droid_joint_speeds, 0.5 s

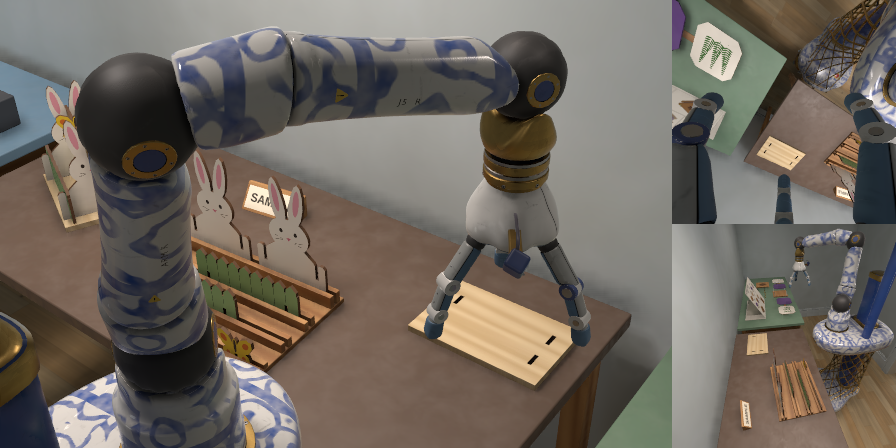R joints -38 -21 -79 105 -21 80 -123, 248 -301 1179, 0 0 -100, 5 100 0, 142, tips 0 -81 147, 70 41 147, -70 41 147. Torso joints 576. Base. Camera -432 -584 1765, 67 49 -56, 56 -83 -4

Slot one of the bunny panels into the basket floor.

[0.33, 0.21, 0.69, 0.30, 0.24, -0.19, 1.04, 0.24, 0.000, 0.027, 0.000, -0.033, -0.019, 0.001, 0.033, -0.019, 0.001, 0.000, 0.000, 0.000, 0.000]
